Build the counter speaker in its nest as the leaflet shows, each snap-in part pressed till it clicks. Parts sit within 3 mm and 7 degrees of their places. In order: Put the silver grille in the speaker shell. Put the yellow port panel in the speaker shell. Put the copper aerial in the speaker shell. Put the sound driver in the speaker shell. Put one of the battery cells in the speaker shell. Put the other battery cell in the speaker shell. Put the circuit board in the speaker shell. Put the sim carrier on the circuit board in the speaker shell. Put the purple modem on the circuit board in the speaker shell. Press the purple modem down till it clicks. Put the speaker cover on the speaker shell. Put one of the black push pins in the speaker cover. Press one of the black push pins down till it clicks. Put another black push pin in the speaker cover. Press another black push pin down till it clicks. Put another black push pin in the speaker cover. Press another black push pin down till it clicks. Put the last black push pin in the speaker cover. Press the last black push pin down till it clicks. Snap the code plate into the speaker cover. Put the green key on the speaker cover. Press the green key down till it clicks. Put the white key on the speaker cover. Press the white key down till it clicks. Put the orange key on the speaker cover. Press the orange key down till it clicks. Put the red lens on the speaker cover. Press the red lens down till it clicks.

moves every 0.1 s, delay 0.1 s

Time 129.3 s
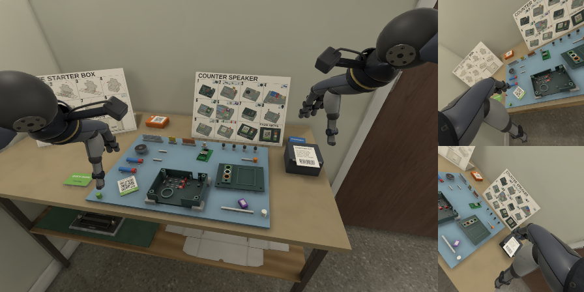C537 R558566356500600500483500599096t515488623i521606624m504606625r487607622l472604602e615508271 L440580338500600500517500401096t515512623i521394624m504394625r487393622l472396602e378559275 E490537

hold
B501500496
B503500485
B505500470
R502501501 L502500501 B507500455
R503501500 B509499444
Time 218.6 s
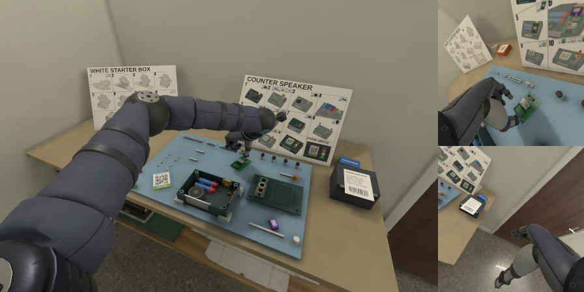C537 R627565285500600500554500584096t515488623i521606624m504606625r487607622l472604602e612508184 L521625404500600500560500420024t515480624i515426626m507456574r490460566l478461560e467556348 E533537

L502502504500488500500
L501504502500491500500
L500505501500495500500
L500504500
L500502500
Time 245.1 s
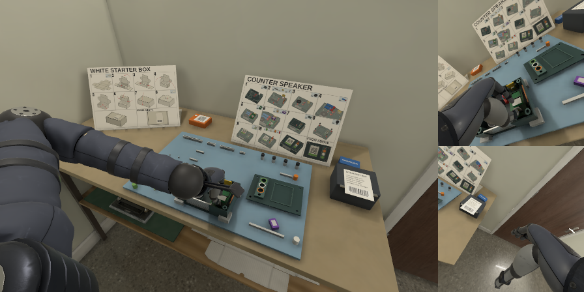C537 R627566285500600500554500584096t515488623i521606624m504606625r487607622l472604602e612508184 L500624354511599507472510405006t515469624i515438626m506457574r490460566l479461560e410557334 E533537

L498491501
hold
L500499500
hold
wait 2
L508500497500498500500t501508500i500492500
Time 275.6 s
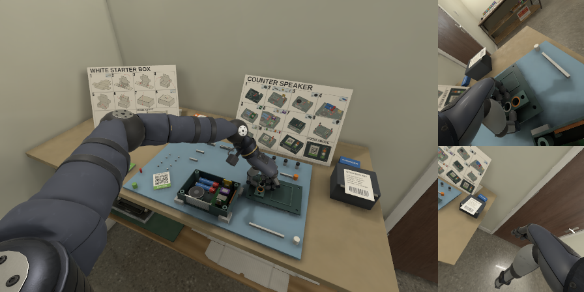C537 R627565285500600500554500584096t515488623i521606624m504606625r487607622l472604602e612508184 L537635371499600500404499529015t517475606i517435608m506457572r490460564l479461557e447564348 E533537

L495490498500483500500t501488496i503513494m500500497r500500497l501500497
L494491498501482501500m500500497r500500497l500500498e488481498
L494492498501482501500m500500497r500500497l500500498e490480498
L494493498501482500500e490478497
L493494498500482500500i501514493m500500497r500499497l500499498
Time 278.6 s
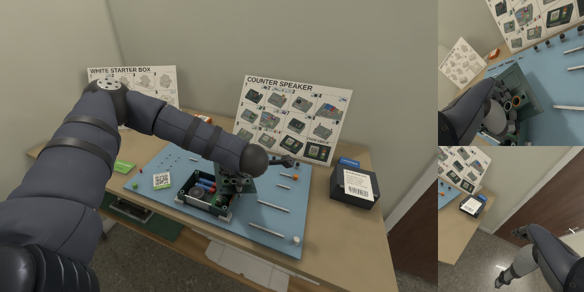C537 R627566285500600500554500584096t515488623i521606624m504606625r487607622l472604602e612508184 L513623364491600503524505403015t517474607i519434609m506455563r490458556l478458551e448548348 E533537

L492499498502482501500e514496500
L493499497502482501500
L493500497502482500500
L493500498502482500500
L493500498502482500500
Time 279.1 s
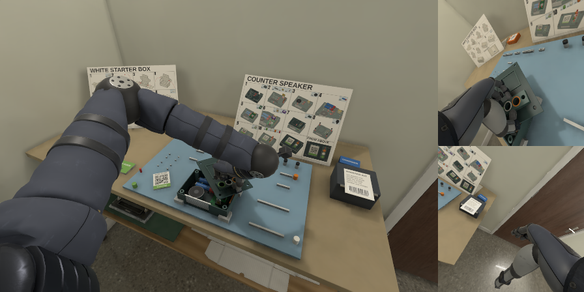C537 R627565285500600500554500584096t515488623i521606624m504606625r487607622l472604602e612507184 L509623362490599504555509417015t517474607i519434609m506455563r490458556l478458551e453548348 E533537

L493500498502482501500
L494500498502482501500e511498500
L494501498503482500500e510497500
L494502498503483500500t502489496i500514493r500499500e511494499
L494503498502483500500e510495499
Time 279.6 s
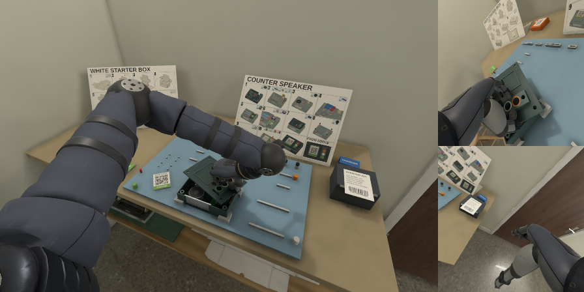C537 R627566285500600500554500584096t515488623i521606624m504606625r487607622l472604602e612508184 L505624361488599504580512441015t517474607i518434609m506455563r490458556l478458551e458548348 E533537

L496502499502485500500e509497499
L497503499502488500500e506502500
L498505499501492500500
L499506499500495500500
L500505499
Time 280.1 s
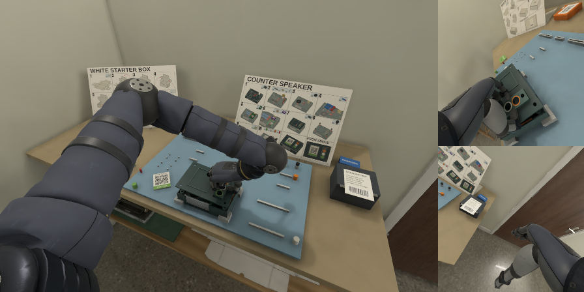C537 R627565285500600500554500584096t515488623i521606624m504606625r487607622l472604602e612508184 L504626361488599504590513459015t519475607i517435609m506455563r490457556l478458551e461549348 E533537

hold
hold
L500499500
Lt499489495
hold
hold
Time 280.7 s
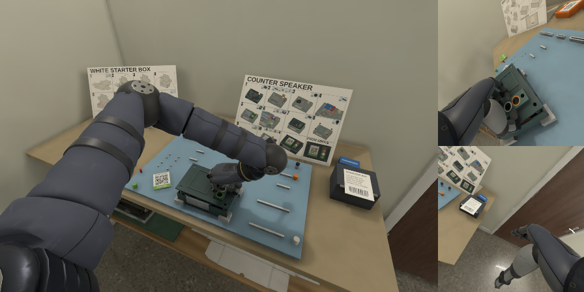C537 R627565285500600500554500584096t515488623i521606624m504606625r487607622l472604602e612508184 L504627361488599504590513459015t518475607i517434609m506455563r490457556l478458551e461549348 E533537

L499498500500503501500
L499498500500506500500
L499502500500505500500
L500505500
L503505499
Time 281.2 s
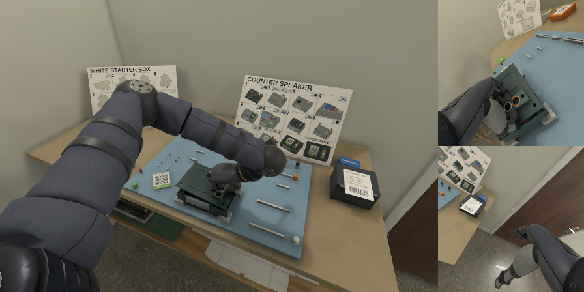C537 R627565285500600500554500584096t515488623i521606624m504606625r487607622l472604602e612508184 L503628361488599505588513454015t518475607i517434609m506455563r490457556l478458551e461549348 E533537

L505502498500500499500
L503502497499500496500
L500502497498500494500
L499502497499500496500
L499501496500501498500
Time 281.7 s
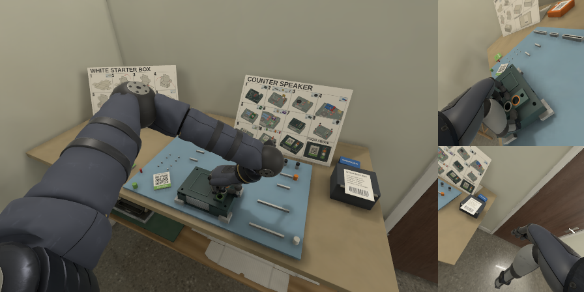C537 R627565285500600500554500584096t515488623i521606624m504606625r487607622l472604602e612508184 L504629360494600503588507454015t519474607i517434609m506455563r490457556l478458551e459550348 E533537

L500501498499502498500
L501501501498503497500
L501501502498503497500t498490496i503514493
L501501502498502497500
L501501501498499498500
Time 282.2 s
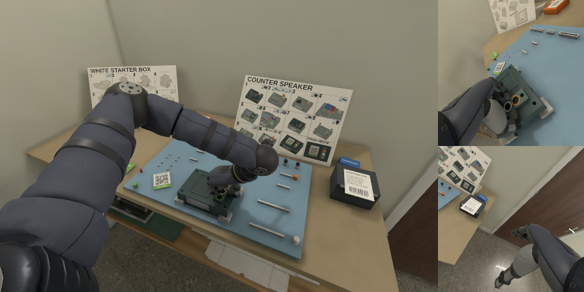C537 R627565285500600500554500584096t515488623i521606624m504606625r487607622l472604602e612508185 L504629360499600500587501451015t519474607i517434609m506455563r490457556l478458551e455550349 E533537

L500501500499497499500
L499501500500497500500
L499501501
hold
hold
hold
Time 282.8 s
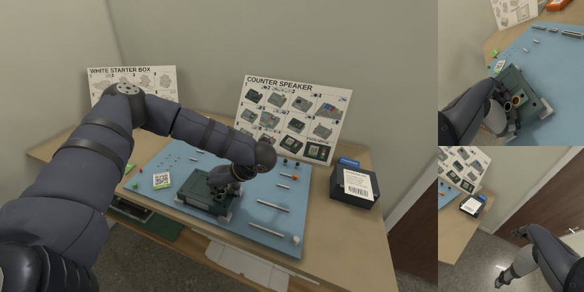C537 R627565285500600500554500584096t515488623i521606624m504606625r487607622l472604602e612508184 L504629360500600500589500454015t518475607i518434609m506455563r490457556l478458551e454550349 E533537

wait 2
Lt499495498i501507497
Lt500501500i500501500
Lt500502500i500499500
Lt500503500i500497500
Lt500504500i500496500
Lt499507500i499491499m500501503r500501502l500501501
Lt498505499m500501506r500500504l501502505
Lt498502499i499495499m500500506r500501504l500501504
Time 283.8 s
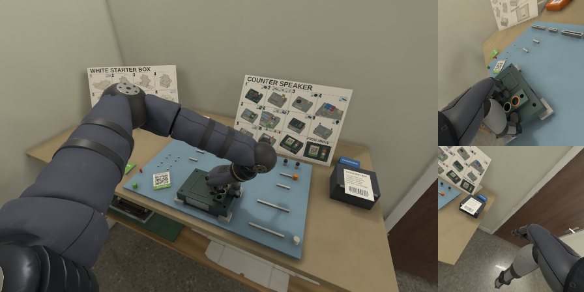C537 R627565285500600500554500584096t515488623i521606624m504606625r487607622l472604602e612508184 L504630360500600500589500454027t517482607i517425608m506456566r490458558l478460552e454551348 E533537

Li499499500m500500506r500503504l501502504
Lm500501505r500502504l501501504
L500495500m500501504r500502503l501501504
L500487500r500500502
L499479499m500500501r500500502e496486498
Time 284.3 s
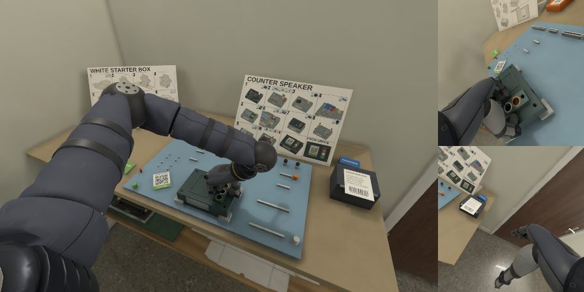C537 R627565285500600500554500584096t515488623i521606624m504606625r487607622l472604602e612508184 L504627360500600500589500454027t516482606i516424608m506457573r490461564l479461559e454549348 E533537

L499474498m500500501
L499474498
L498479497e496487497
L498487497e498488497
L499495498e501492498
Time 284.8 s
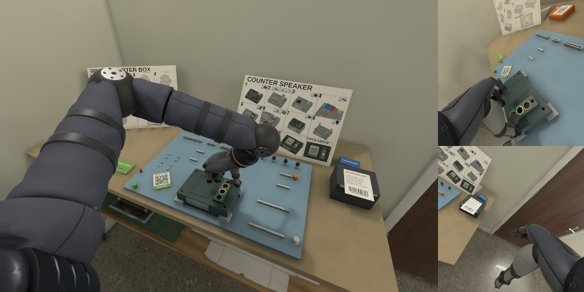C537 R627565285500600500554500584096t515488623i521606624m504606625r487607622l472604602e612508184 L503615359500600500589500454027t516482606i516424608m506457574r490460565l479461559e451542347 E533537

Le500499500
hold
hold
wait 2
Lt500500501i500499502
Lt502504508i499493510
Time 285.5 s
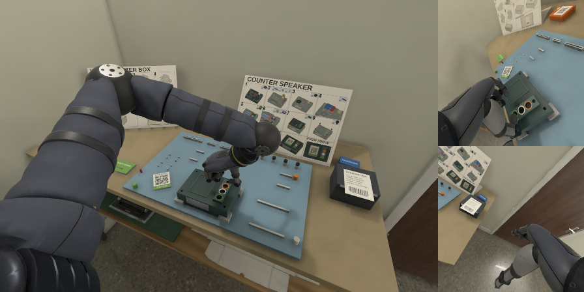C537 R627566285500600500554500584096t515488623i521606624m504606625r487607622l472604602e612508184 L503615359500600500589500454027t516482607i516424608m506457574r490460565l479461559e451542347 E533537

Lt502513515i498482516
Lt498523515i499477512
Lt499524508i501484505
Lt500515502i501492501
Lt499506499i500496499
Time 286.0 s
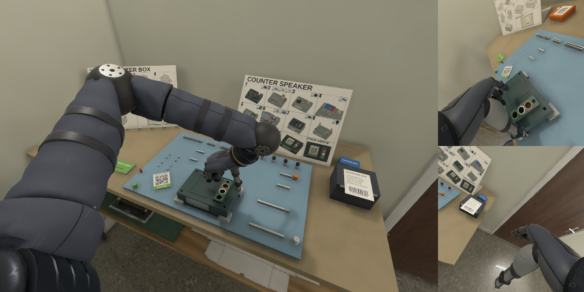C537 R627566285500600500554500584096t515488623i521606624m504606625r487607622l472604602e612508184 L503615359500600500589500454068t517510624i515397624m506457574r490460565l479461559e451542347 E533537

Lt498502499i500497499
hold
Li500497499
Lt500501500
hold
hold
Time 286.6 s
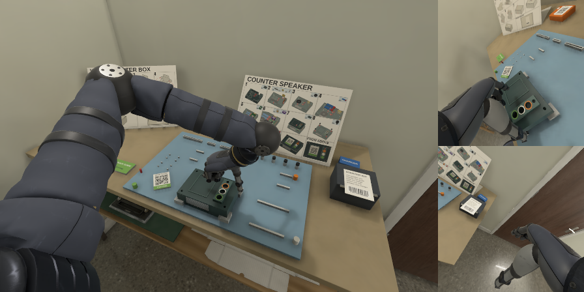C537 R627566285500600500554500584096t515488623i521606624m504606625r487607622l472604602e612508184 L503615359500600500589500454071t515513623i515395624m506457574r490460565l479461559e451542347 E533537

hold
L505500507500501500500t500492501i500508501
L512500516500503500500t500488501i500512501
L519500524500505500500t500487501i500512501
L523500530500507500500t500487500i500507499
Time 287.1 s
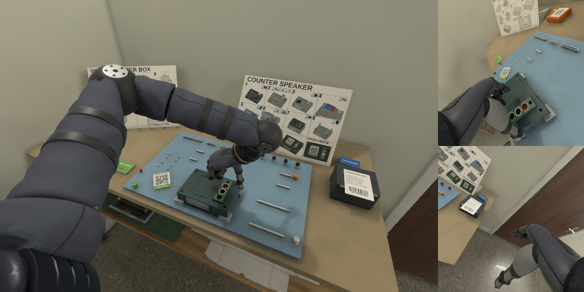C537 R627565285500600500554500584096t515488623i521606624m504606625r487607622l472604602e612508184 L507615364499600500587500451056t515503624i515407626m506457574r490460565l479461559e456542347 E533537

L526500534500509500500t500487500i500509499e522501500
L527501536500510500500t500488500i500510500e525501499
L529501538501511500500t500488500i500511500e525503498
L529500538501513499500t500490500i500512500e525507499
L529501538501514499500t500491500i500512500e525507498
